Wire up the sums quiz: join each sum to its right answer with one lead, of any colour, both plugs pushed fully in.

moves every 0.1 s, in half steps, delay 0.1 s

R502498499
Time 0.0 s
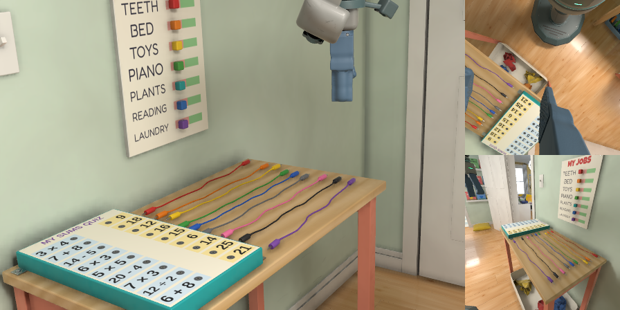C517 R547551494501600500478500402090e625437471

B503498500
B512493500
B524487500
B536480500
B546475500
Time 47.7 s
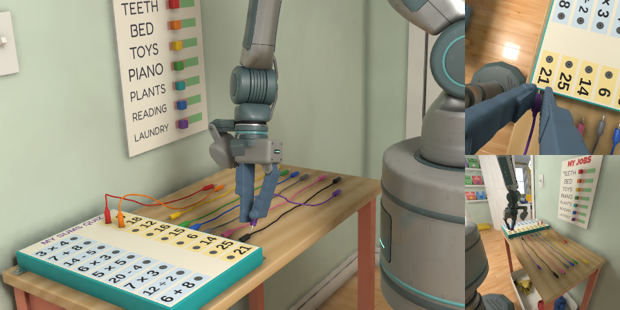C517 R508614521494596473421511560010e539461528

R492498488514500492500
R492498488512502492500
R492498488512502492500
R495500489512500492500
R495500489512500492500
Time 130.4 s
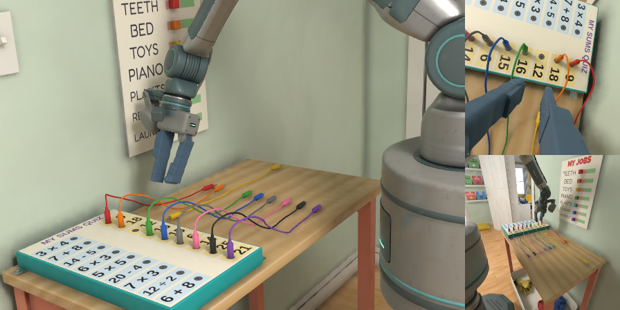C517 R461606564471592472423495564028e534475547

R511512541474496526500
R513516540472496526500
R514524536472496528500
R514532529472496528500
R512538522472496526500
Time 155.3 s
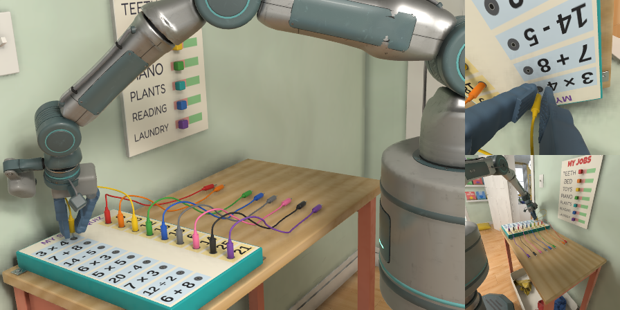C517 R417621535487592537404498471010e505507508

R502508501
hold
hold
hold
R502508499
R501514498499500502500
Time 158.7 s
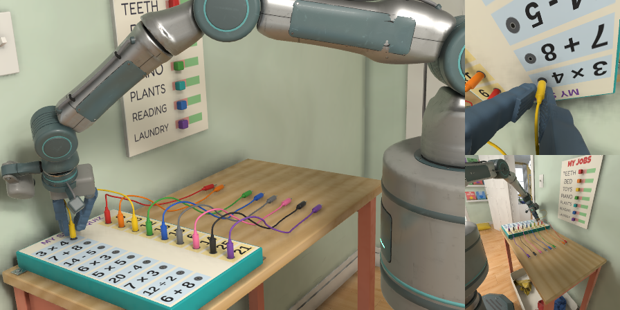C517 R416622540488589544404501471011e504512508

hold
R502512499
R501506498501500502510
R501504498501500502507
hold
hold
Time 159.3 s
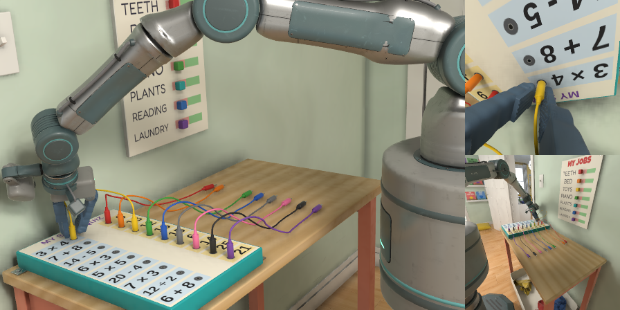C517 R416623540488589544404501471018e504512508

R504494499
R501472498
R499446496498498501500
R498422494491488498500
R502418493484478496500
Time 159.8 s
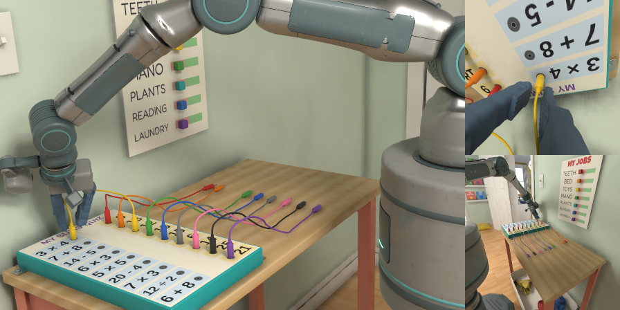C517 R415617539487589543405500470018e505509508

R505422495480474495500
R510432497479472493500
R515440502481472491500
R522442506483472490510
R533450514483472490500
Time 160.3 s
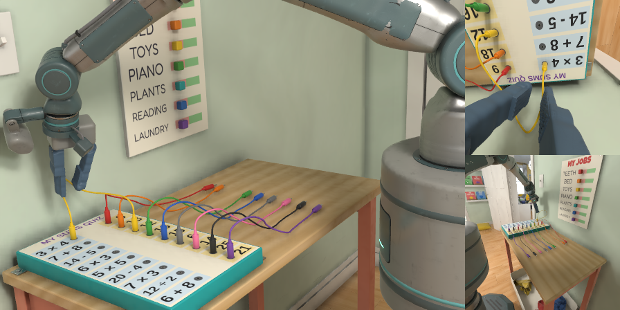C517 R417599539484596524414499449018e511493513

R543458521482472488500
R551472528482472486500
R556482530482470486500
R559490534482468486500
R561494535483468484500
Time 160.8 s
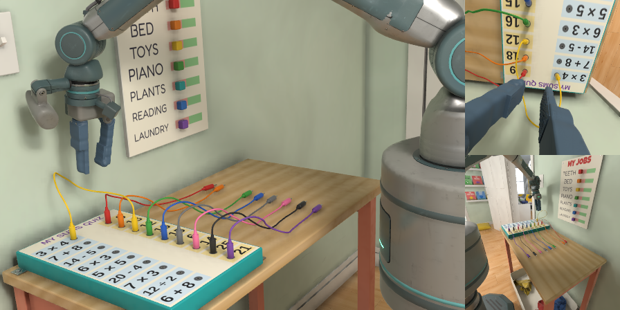C517 R429592545491599506430498429028e517483522

R563496535485468481500
R563498535487468481500
R564498537487468481500
R564498537488468480500
R564496537488468480500
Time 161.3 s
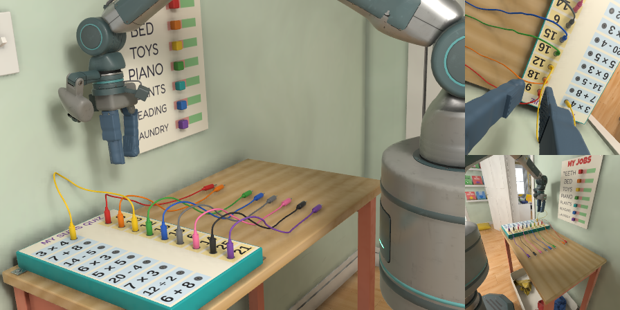C517 R446591556509599492455496411028e521483533

R564496537490468478500
R564498537492468477500
R564500537494468477500
R562496537494466479500
R564496538496466476500
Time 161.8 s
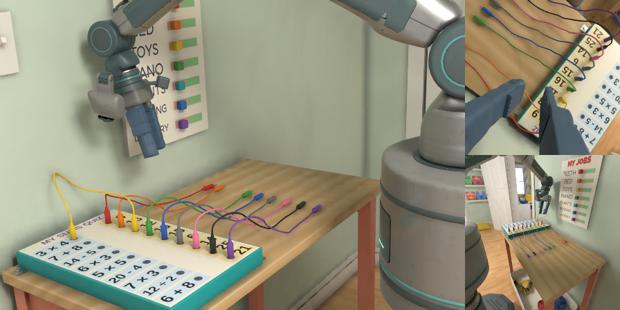C517 R460591564528595489479495402028e521486538

R564498538498468476500
R564500537498468476500
R562498537500468477500
R564500538500468477500
R562504537502468477500
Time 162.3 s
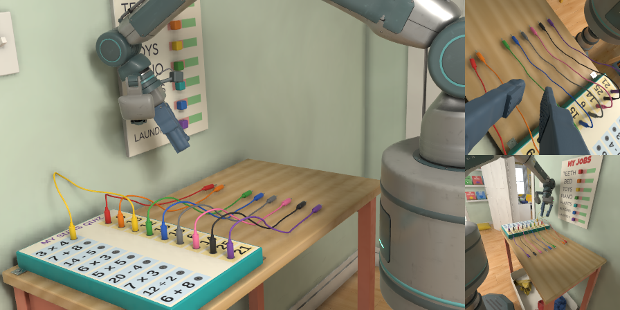C517 R476591575548588498507494400028e521488541

R562512537504468476500
R559518536506468478500
R559522534506468478500
R556526532506466478500
R556530530509466479500
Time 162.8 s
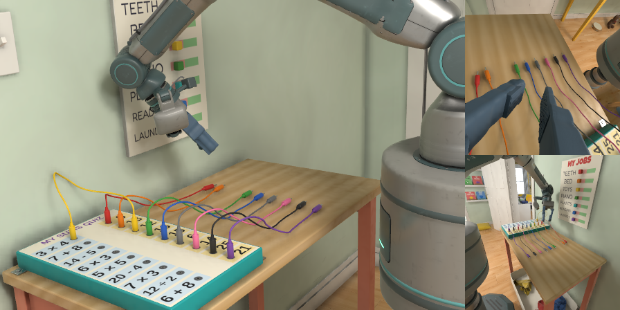C517 R491596585563576517534493406028e521489542

R552534529511466478500
R551536528511468480500
R549540526511468480500
R547542527512468482500
R544544525514466482500
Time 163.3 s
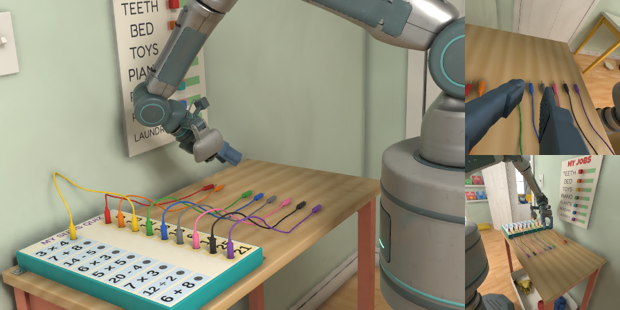C517 R504606593567561542558492419028e519492541

R542542526516468483500
R540544526516468483500
R537546529515468486500
R532546527513472486500
R525542522512476491500
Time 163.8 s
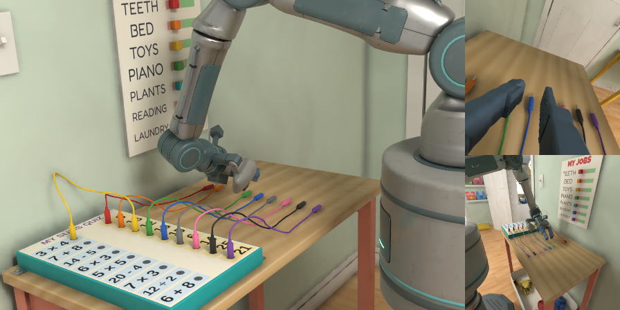C517 R514618600559545567578491438028e515501541

R517536518509484494500
R512528513505492496500
R508516506
hold
hold
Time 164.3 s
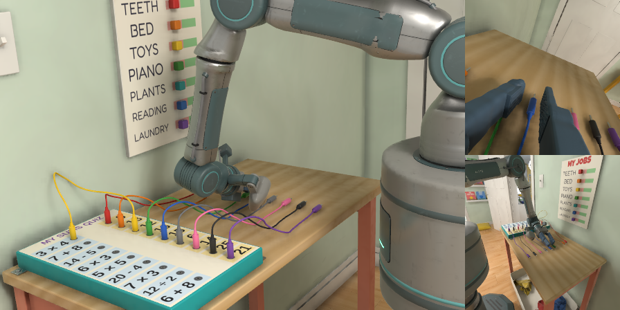C517 R517626604554539575583490445028e512510543

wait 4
R499496498
hold
hold
hold
R504502499500498500490
R506508500
R509514502500498500500
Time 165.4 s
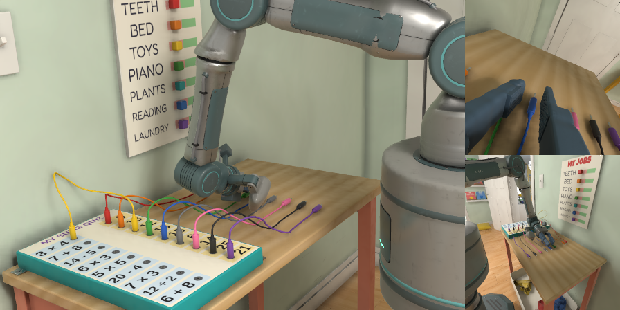C517 R518626604553539575583490446028e512510543

R505516505
R503516503
R502512501
R502506499
R501500498
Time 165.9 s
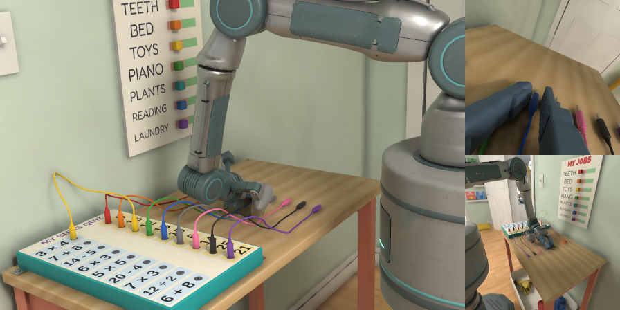C517 R518630605553539575584490446018e512514544

R501500498500500500482
hold
hold
hold
hold
hold
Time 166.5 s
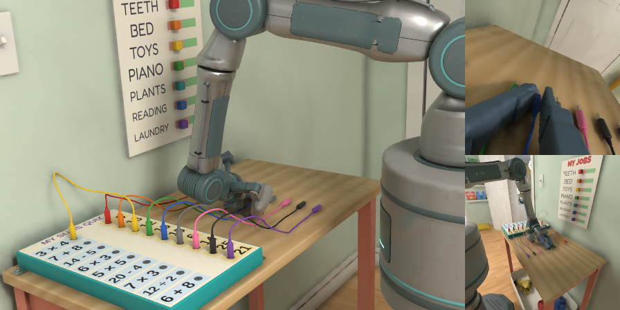C517 R518630605553538576584490446010e512515544

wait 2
R501478487497506503500
R498456478493514506500
R494436469488522509500
R495432466487530512500
R492430465485536514500
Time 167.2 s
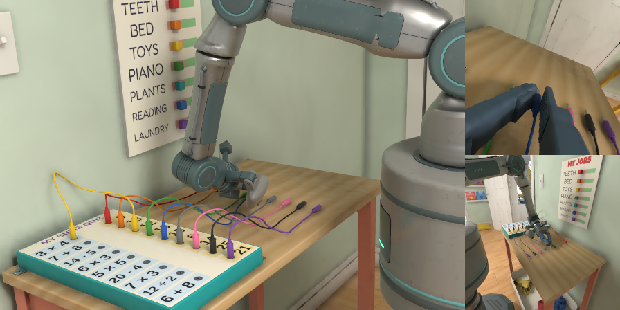C517 R518623601558544569579490440010e513506542

R494432464486538516500
R494432464486536516500
R494432464488536516500
R492434463488536518500
R491436459490536517500
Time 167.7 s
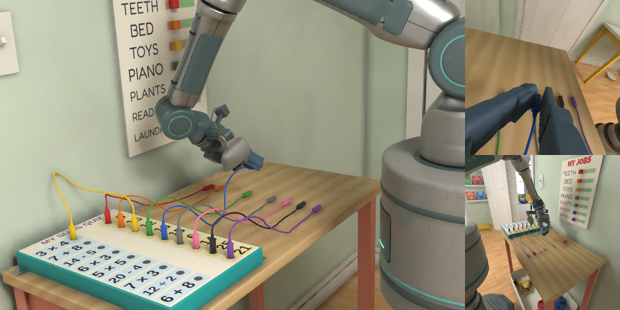C517 R516606592568559543559492420010e521489542

R487438454490536517500
R486442448493536519500
R482450441493536521500
R480456435493536521500
R477464430495536520500
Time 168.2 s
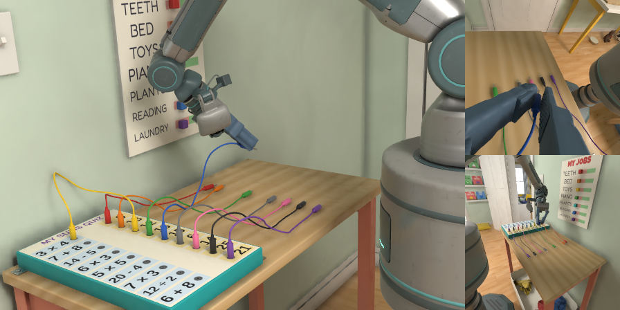C517 R512592580566573517532493406010e529476540

R476470428495536520500
R475478424497536519500
R473484422498536521500
R471486423499536521500
R471488423501536520500
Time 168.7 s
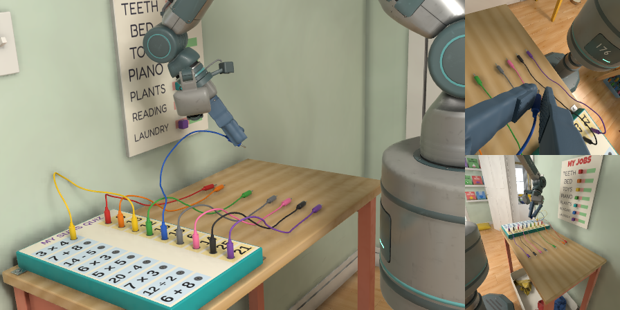C517 R505585562553584496503493400010e535467535

R467490424503536520500
R461492426504536522500
R458494429504536522500
R456496429506536521500
R454500432508534521500
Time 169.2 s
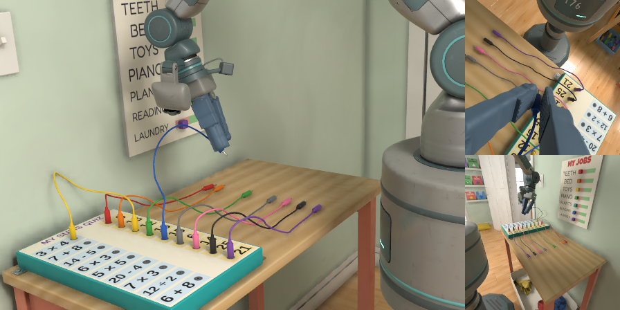C517 R496584543534593485472494404010e540459528

R452502432509534518500
R450502437509534518500
R446504438509536518500
R443506443512536520500
R442508445513534517500
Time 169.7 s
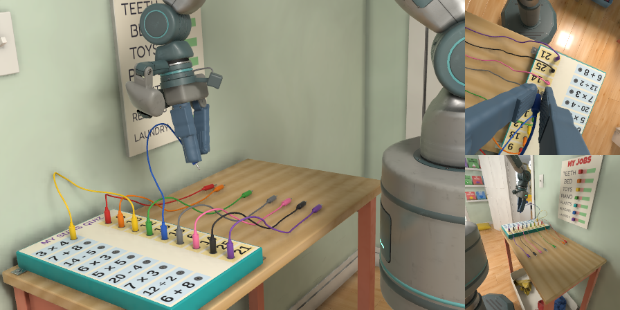C517 R482585526514598485445495417010e542456519

R437510453515534517500
R432512463514534515500
R431512475514532515500
R430514488514530513500
R431514498516530512500
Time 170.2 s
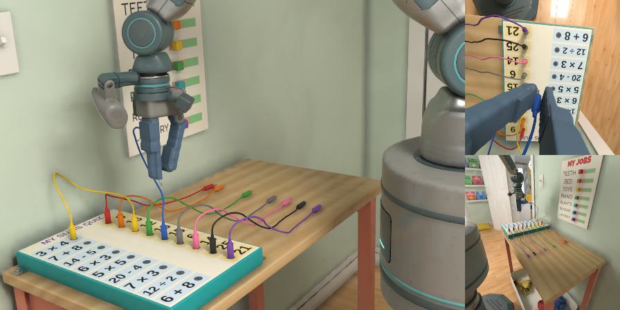C517 R465588515498600496423496436010e538458510

R433516506517532510500
R433516512517532510500
R432516518517532510500
R432518523519532509500
R430520525521532507500
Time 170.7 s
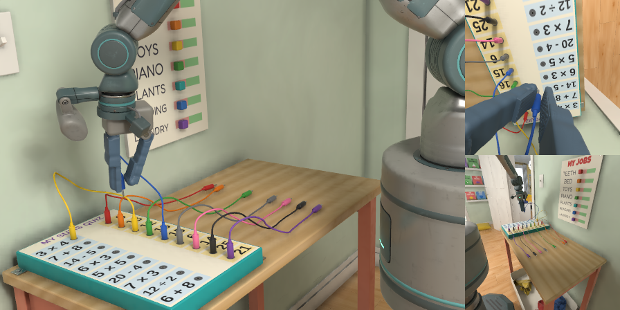C517 R447593517490599513409496459010e528467506

R429524528522534506500
R432530531522534504500
R441544533522534504500
R450556536519532503500
R469566531513522503500
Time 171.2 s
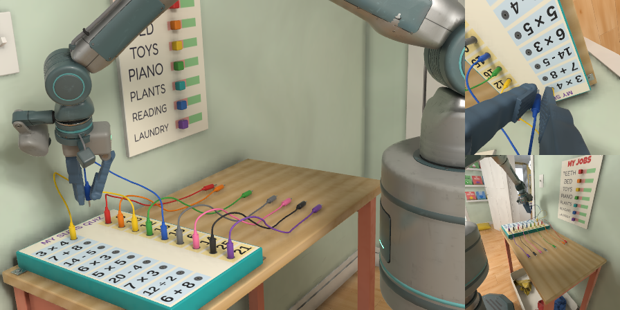C517 R429601524494594533401498487010e514486503

R490566525507510502500
R502554516
R504538507
R503520503500500500500
hold
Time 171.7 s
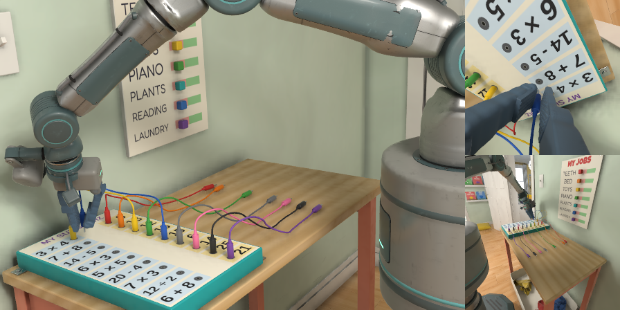C517 R425616529496592539400497497010e507502503

hold
hold
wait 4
R503508503
R503518503
R503520503
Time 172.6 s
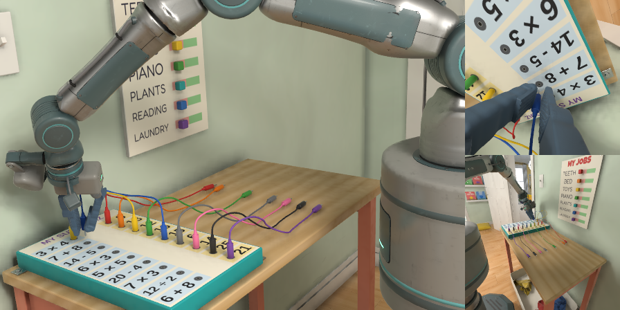C517 R425618529496592539400497498010e506503504

R502514501
R502510501
R502510499
R502506499
hold
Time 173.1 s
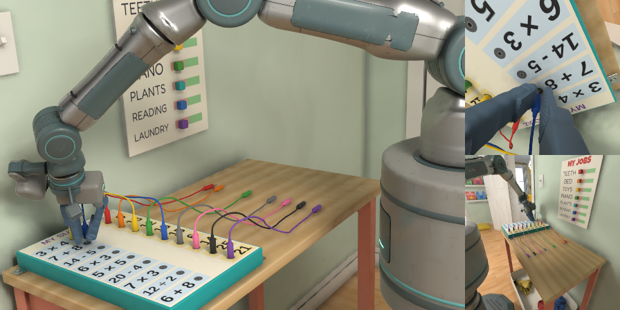C517 R425622529496592540400497498010e505506504

hold
R502508499
R502512499
R502512499
hold
